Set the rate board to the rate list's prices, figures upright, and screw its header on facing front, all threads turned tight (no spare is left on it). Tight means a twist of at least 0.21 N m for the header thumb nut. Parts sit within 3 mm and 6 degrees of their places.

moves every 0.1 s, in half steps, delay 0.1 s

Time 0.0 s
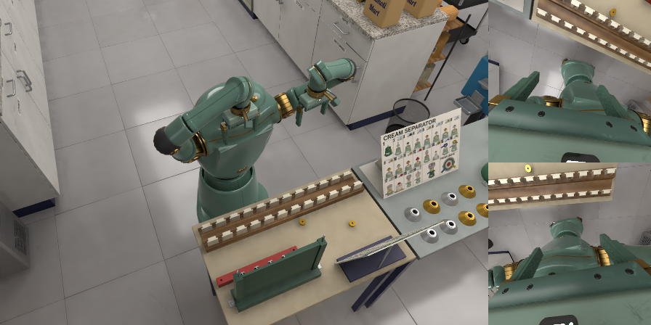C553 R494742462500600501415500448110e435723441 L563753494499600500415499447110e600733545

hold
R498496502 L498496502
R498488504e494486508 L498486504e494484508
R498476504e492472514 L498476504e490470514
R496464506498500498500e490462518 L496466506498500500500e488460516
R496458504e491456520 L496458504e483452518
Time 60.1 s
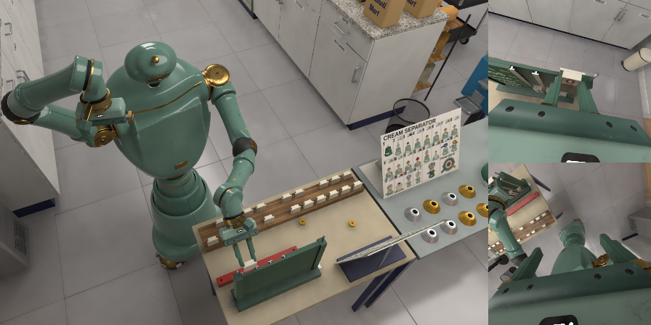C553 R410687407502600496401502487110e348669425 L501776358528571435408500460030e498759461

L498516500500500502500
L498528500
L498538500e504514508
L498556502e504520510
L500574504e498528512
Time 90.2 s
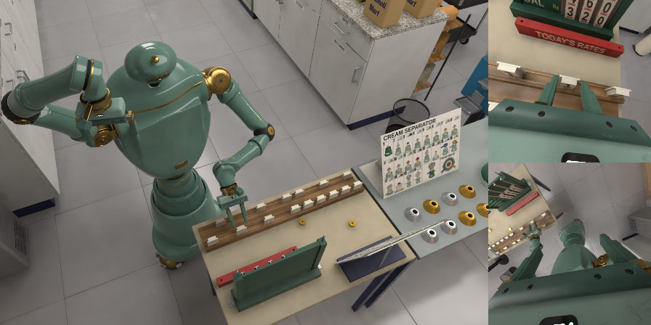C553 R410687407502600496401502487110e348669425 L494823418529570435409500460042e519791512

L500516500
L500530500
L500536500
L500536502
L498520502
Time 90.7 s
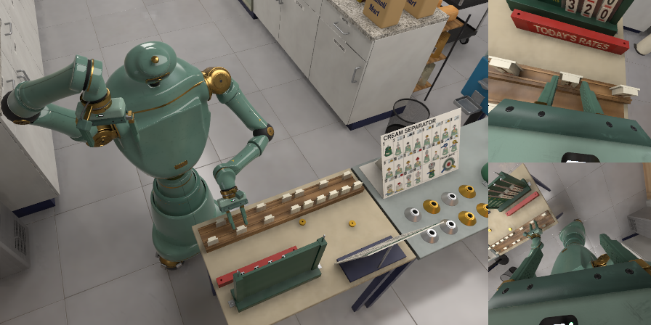C553 R410687407502600496401502487110e348669425 L494829418529570435409501459042e518792513

L498506502
hold
L500500500500500500477
hold
hold
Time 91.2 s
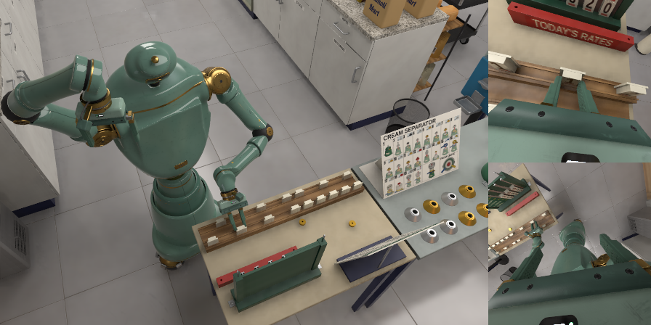C553 R410687407502600496401502487110e348669425 L494832418529570435409500460031e518793513

hold
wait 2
L500482500
L502460496e510488490
L510434482e515480476
L521414463e515474460
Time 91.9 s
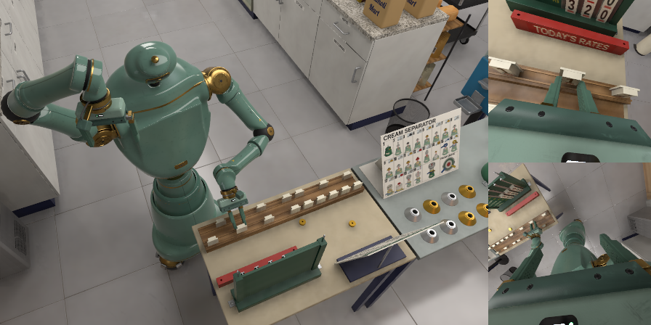C553 R410687407502600496401502487110e348669425 L494826417529570435409500460030e519792512

L531410447e513468448
L538408435e512460440
L542410429e510454438
L542410429
L540412431
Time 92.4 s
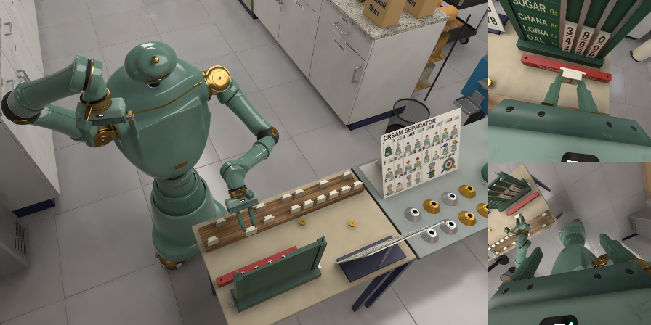C553 R410687407502600496401502487110e348669425 L504801400529571435409500459030e522782498

L540410431
L540410431
L542414429
L542432429
L542448427498500500500
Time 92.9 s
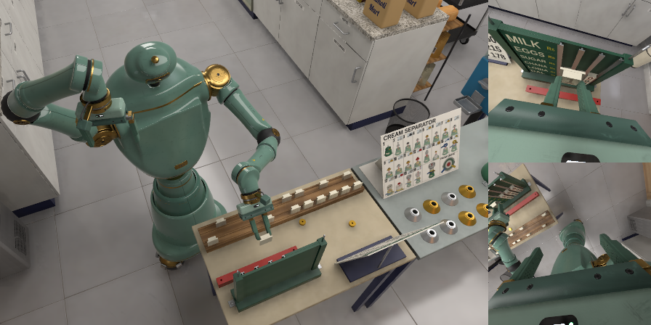C553 R410687407502600496401502487110e348669425 L516779381528571436409500460030e522767481

L538474437
L531494449
L519506473
L506510492
L502510500
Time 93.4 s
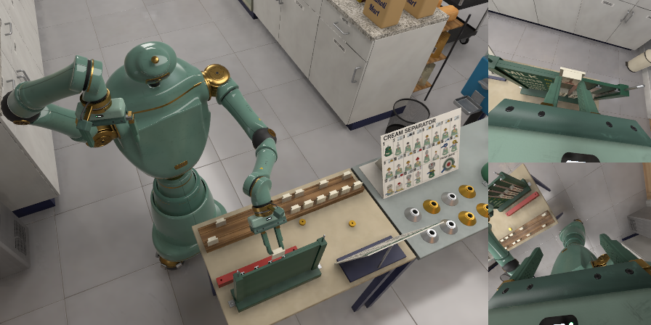C553 R410687407502600496401502487110e348669425 L524775367528571436409499460030e517757471

L500504502
hold
hold
hold
L500510500
L498520500e504504506
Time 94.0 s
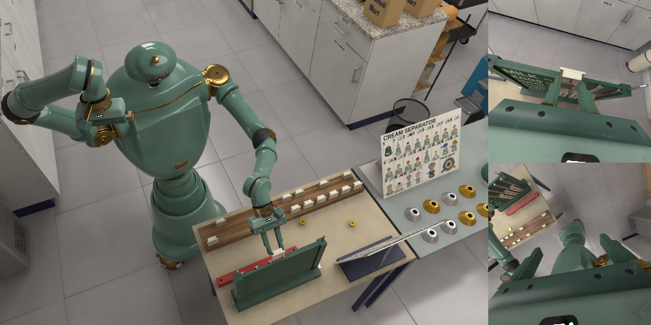C553 R410687407502600496401502487110e348669425 L524776368528571435409500460030e516757471

L498530500
L500542502
L500564502
L500582500
L500586502
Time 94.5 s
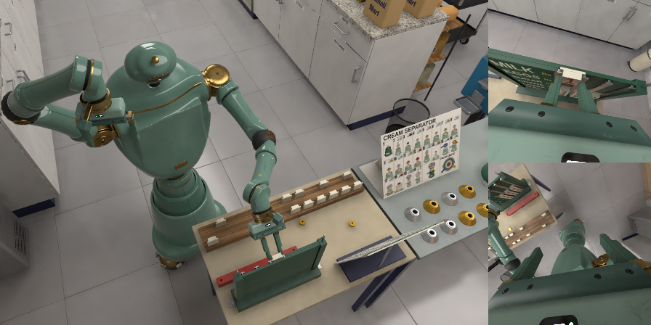C553 R410687407502600496401502487110e348669425 L524785368528571435409500460030e516762473

L498582502
L498558502
L500532502
L500516502
L500504502500500500512
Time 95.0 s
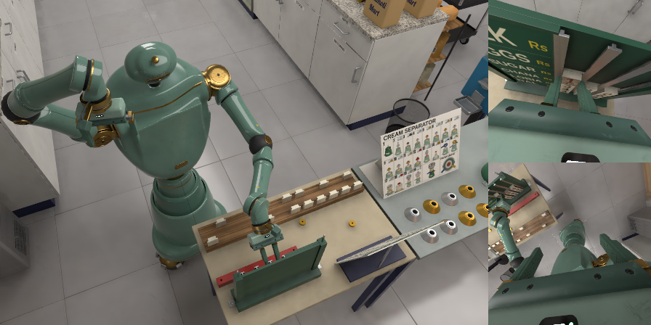C553 R410687407502600496401502487110e348669425 L523805368528571436408500460030e513769475

hold
L500498500
hold
hold
hold
L495506520
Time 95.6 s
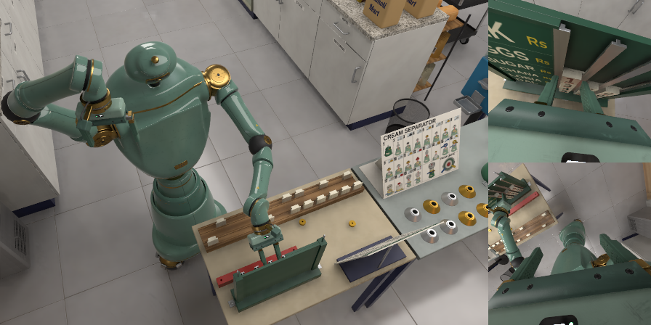C553 R410687407502600496401502487110e348669425 L523806368528571435408500460042e513769475

L495512544
L522518573e548528569
L551518595e565522592
L571518604
L581514604
